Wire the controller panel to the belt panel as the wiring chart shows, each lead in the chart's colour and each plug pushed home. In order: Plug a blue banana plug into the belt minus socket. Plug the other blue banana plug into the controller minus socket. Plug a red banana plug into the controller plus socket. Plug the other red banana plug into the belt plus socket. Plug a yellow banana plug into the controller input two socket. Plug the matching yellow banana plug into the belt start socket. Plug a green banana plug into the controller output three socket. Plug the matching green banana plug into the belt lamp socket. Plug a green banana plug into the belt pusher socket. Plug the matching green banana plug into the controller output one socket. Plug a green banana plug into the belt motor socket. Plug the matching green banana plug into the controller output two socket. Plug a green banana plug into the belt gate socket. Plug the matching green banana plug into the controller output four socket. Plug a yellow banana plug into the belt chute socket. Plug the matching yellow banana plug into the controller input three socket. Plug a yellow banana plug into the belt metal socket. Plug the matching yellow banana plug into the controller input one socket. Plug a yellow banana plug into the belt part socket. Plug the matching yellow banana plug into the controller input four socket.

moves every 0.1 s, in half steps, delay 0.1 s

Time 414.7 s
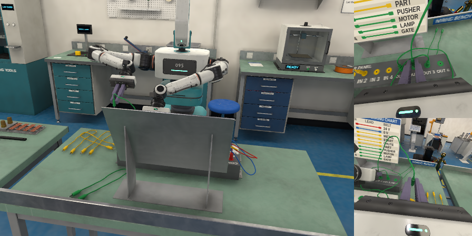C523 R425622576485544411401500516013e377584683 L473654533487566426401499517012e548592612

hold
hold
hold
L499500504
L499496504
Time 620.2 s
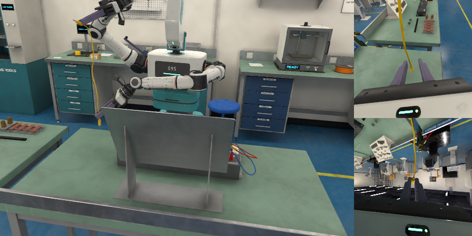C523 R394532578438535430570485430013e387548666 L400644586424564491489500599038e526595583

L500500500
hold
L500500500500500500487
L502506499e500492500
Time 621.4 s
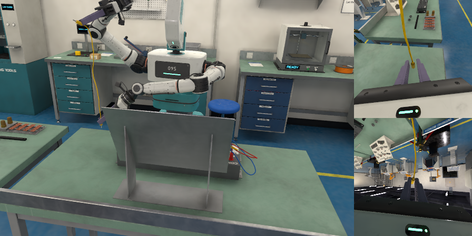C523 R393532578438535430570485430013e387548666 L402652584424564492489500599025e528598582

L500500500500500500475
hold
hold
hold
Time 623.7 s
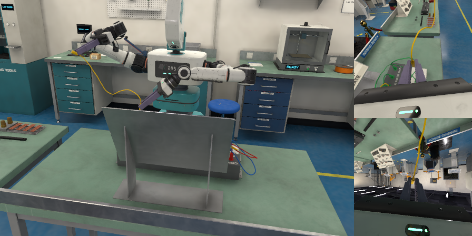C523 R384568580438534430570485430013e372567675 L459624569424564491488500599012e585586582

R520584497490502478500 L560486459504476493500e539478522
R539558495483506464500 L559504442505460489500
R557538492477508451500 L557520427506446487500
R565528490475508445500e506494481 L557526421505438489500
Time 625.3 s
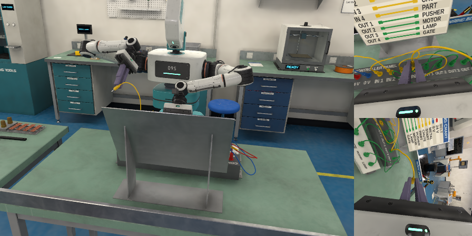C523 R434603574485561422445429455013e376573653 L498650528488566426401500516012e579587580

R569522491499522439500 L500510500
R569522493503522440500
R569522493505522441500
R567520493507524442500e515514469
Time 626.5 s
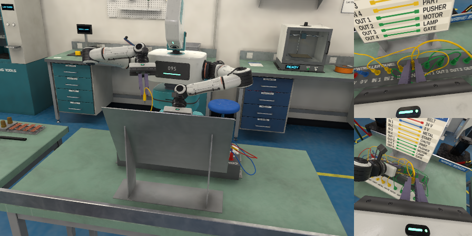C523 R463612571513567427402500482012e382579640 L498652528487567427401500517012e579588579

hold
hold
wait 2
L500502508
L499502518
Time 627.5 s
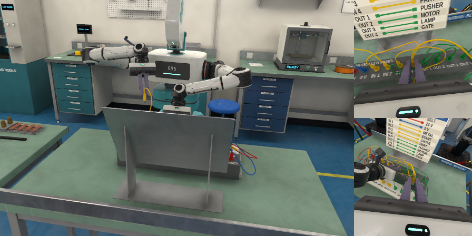C523 R463612571513567427402500482012e382580640 L496652535487567426401500517012e577589579

L495502509
L500500494
L506500481
L510500474e512496503
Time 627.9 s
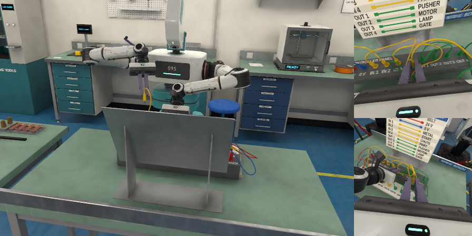C523 R463612571513567427402500482012e382579640 L496653536488567426401500516012e576589579

L508500471e512494503
L507500471
L505500476
L503498484
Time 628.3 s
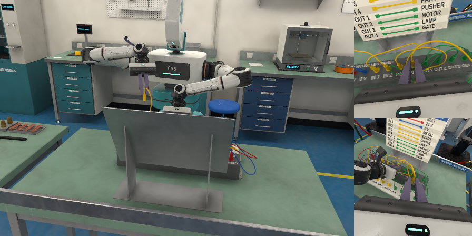C523 R463612571513567427402500482012e382580640 L498653530488567427401500516012e578588579

L500498492
hold
hold
hold
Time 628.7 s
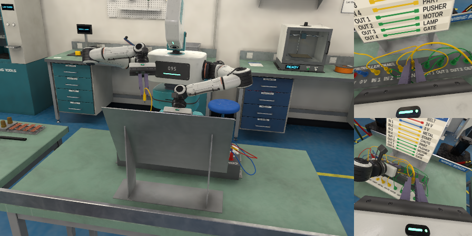C523 R463612571513567427402500482012e382580640 L498652528488567427401500516012e579588579

hold
L499502498
L499506498
L501508498
L500508500
L500510500
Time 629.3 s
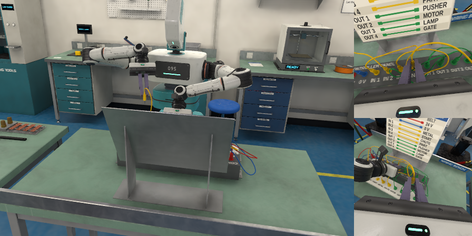C523 R463612571513567427402500482012e382580640 L498654528488567427401500516012e579589579

L498512499
L501512498
L501514498
L499516498
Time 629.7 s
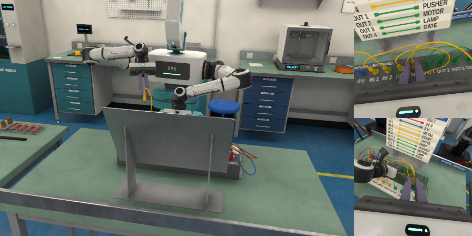C523 R463612571513567427402500482012e382580640 L498656528488567427401500516012e578590579

L499516498
L499514498
L499516498
L499520498
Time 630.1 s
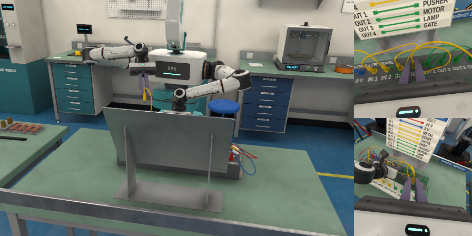C523 R463611571513567427402500482012e382580640 L498657528488566426401500516012e578591579

L499524498
L499526498
L499502498500500500500
hold
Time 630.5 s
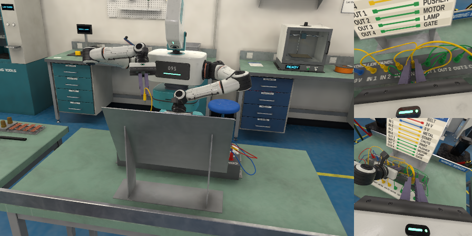C523 R463611571513567427402500482013e382580640 L498658528488566426401500516012e578592579

L499502498502502501500
hold
hold
hold
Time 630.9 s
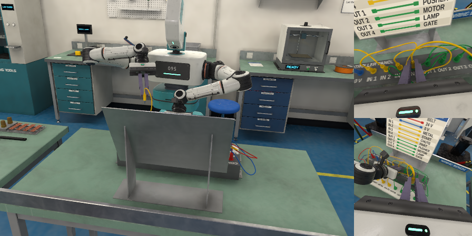C523 R463612571513567427402500482013e382580640 L498658528487566426401500517012e578592579

L500500500
hold
hold
hold
hold
L500500500500500500515
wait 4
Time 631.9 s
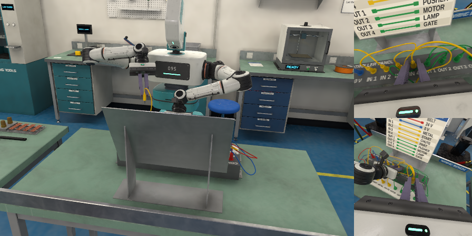C523 R463612571513567427402500482013e382580640 L498658528487566426401500517027e578592579

hold
L499498502502500499500
L502494509509500498500
L503484520517500499500
L506474535526500497500
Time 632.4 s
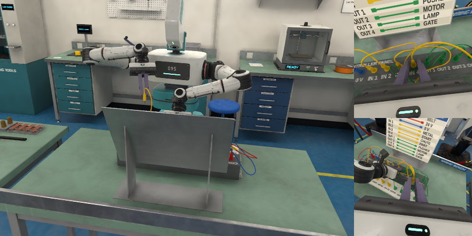C523 R463612571513567427402500482013e382580640 L498657530488571431401499517027e579590579

L509464548535500494500
L510460559542500492500
R507504498 L512454564546500491500
R522508496 L512448564548500491500
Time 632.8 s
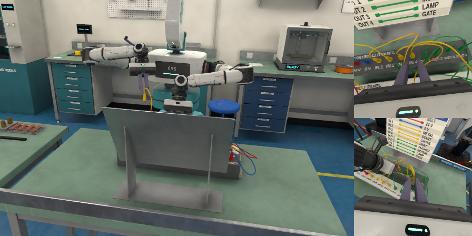C523 R463612571513567427402500482013e382580640 L500649541491587451401500517027e580585580

R548518493 L509436555542500492500
R577528487 L506420537529500494500
R595536482 L509408517516500496506e490456512
R606540481 L519404499e502456515
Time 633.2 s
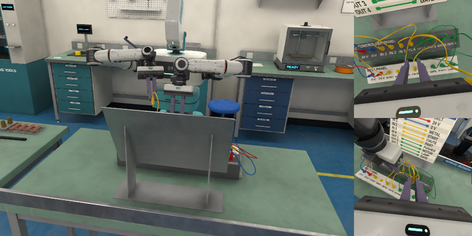C523 R478618568513567427402500482013e395579627 L502631551496597476401500517027e578575583

R609542482 L536412483e516466517
R610542480 L561426468
R610542480 L581438459502500501496
R610540480e605512462 L588446457
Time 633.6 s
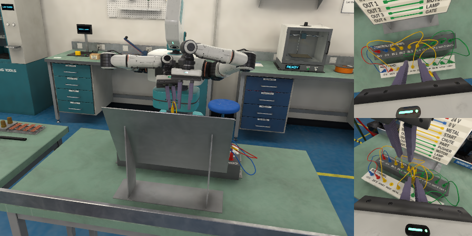C523 R499626565513567427402500482013e413580616 L512615546496597477401500517033e582570585

R605546483e602516472 L578454460
R594556484e594528480 L556468473498498499507
R579568486 L532482482
R560578488
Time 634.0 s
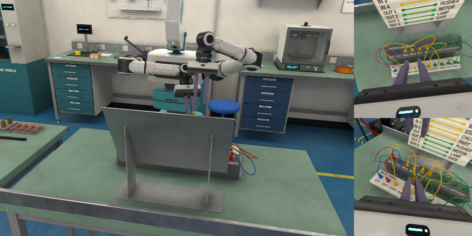C523 R521637561513567427402499483013e436584610 L527607539495597477401499516030e590569589

R540582493 L502498499
R522574496 L500500500
R511560497
R504544499
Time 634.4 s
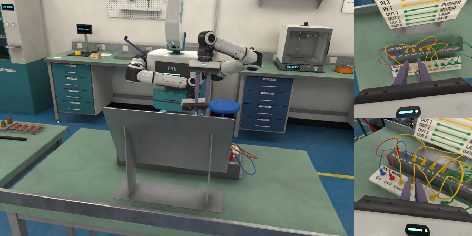C523 R529654560513567427402500482013e446594608 L528606539496597476401499516030e591569590

R498528499
R498514499
hold
hold
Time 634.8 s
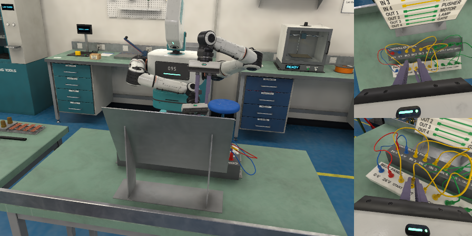C523 R529659560513567427402500482013e447598608 L528606539496597476401499516030e591569590

R500500500
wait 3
R498502501
R497504503
R498506501
R498508499
R500510500
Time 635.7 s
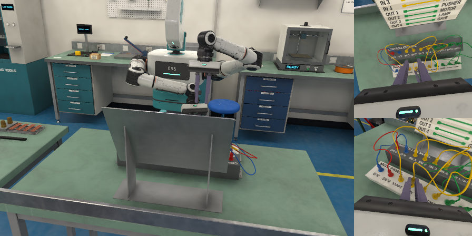C523 R529660560513567427402500482013e447598608 L528606539496597476401499516030e591569590

R500512500
R500512500
R500512500
R500512500
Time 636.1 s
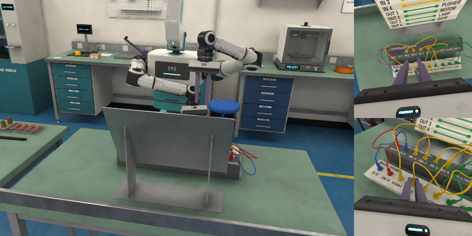C523 R529662560513567427402500482013e447600608 L528606539496597476401499516030e591569590

R498512499
R498514499
R500514500
R500514500
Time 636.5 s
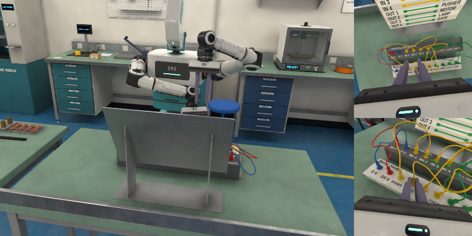C523 R529664560514566426402500482013e447601608 L528606539496597476401499516030e591569590

R498518499
R498520499
R498522499e502504501
R498522499e502504501
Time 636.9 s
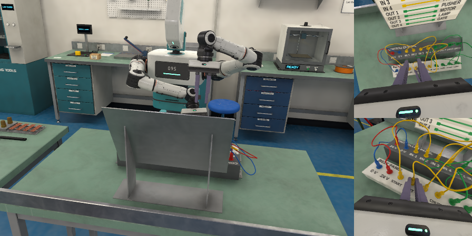C523 R529666560514566426402500482013e447602608 L528606539496597476401500516030e591569590

R500526500e502508501
R500532500e502510501
R500502500504500501500e500500500
Re498496499
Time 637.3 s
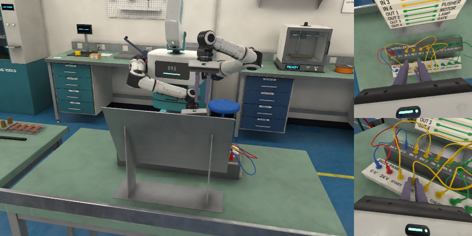C523 R529666560514564424402500482013e448602608 L528606539496597476401500516030e591569590

hold
hold
hold
hold
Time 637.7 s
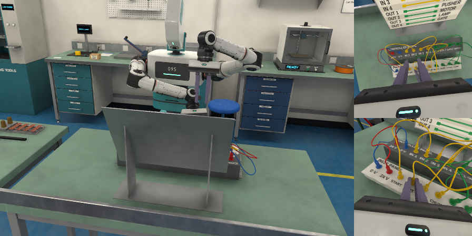C523 R529666560514565426402500482013e448601608 L528606539496597476401499516030e590570590

R499502502504500501515
hold
hold
hold
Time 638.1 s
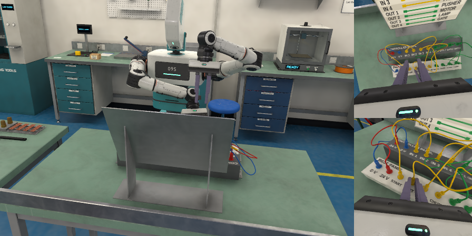C523 R529666560513566426402500482013e448601608 L528606539496597476401499516030e590570590

hold
hold
R499496502502500501500
R497490510508500500500
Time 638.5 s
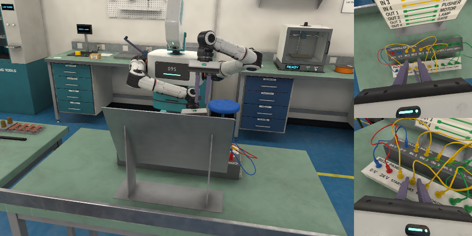C523 R529666560513567427402500482028e448601608 L528606539496597476401499516030e590570590

R496482522516500503500
R491472537527500506500
R489464551538500507500
R488458561543500509500
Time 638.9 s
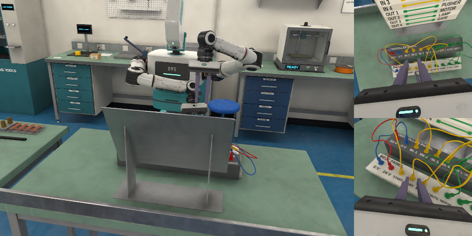C523 R528661567511578438402500482028e446598608 L528606539496597476401499516030e590570590

R489454566547500510500
R490450568548500508500
R494440563542500506500
R497426551527500506500
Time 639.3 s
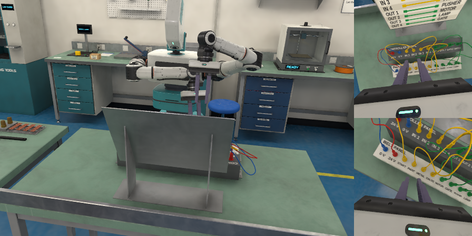C523 R525649582506595471402501482028e447591609 L528606539496597476401499516030e590570590

R501416540513500504500e514442510
R503414532e510426515
R505424526e505424520
R503444518e505442518
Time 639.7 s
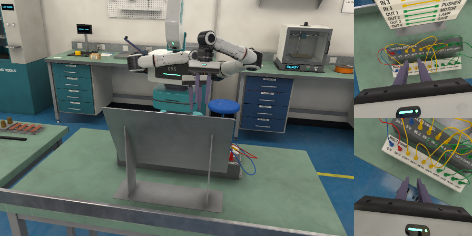C523 R525633589504597476402500482028e448581611 L528606539496597476401499516030e590570590

R502466509
hold
hold
hold
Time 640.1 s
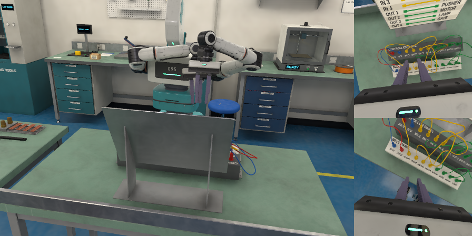C523 R526626591504597476402500482028e449573613 L528606539496597476401499516030e590570590

hold
R500500500
hold
hold
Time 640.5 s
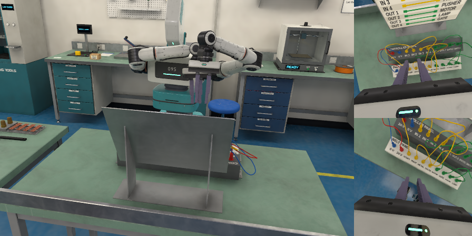C523 R526626591504597476402500482028e449573613 L528606539496597476401499516030e590570590

hold
hold
hold
hold
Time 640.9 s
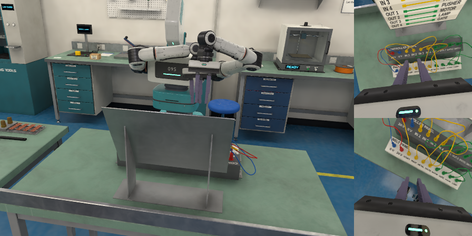C523 R526626591504597476402500482028e449573613 L528606539496597476401499516030e590570590

done
